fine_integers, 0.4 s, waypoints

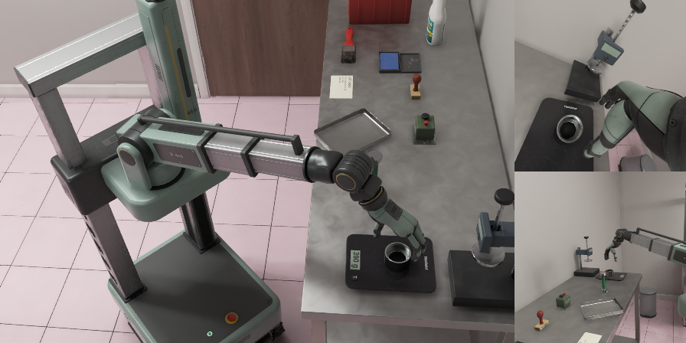R 740 271 142, 0 -1 -100, 92 38 0, 86, tips 15 -4 124, 21 97 125, 4 97 125, -12 98 122. Camera 1296 -431 1284, -60 37 -71, 61 79 -10
74027,27147,14186,17476,26078,-70,8572,1483,-357,12450,2099,9710,12546,404,9719,12526,-1245,9804,12164

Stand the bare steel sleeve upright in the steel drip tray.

74562,29094,11012,17255,26233,2,8574,1499,-289,12523,2096,9727,12587,403,9698,12526,-1249,9822,12171
